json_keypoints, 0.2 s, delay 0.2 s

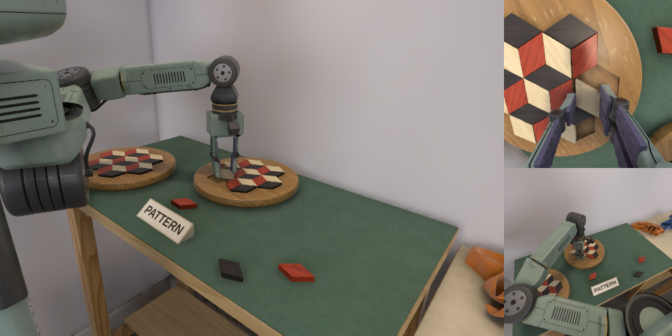R 658 16 914, 0 0 -100, -85 53 0, 33. Base. Camera 21 -563 1270, 73 56 -38, 62 -79 3
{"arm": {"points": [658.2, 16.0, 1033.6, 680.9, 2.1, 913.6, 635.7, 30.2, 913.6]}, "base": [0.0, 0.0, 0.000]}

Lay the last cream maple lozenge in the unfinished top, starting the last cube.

{"arm": {"points": [663.2, 12.9, 1029.6, 682.6, 1.2, 909.6, 644.1, 25.1, 909.6]}, "base": [-0.2, -0.2, 0.000]}
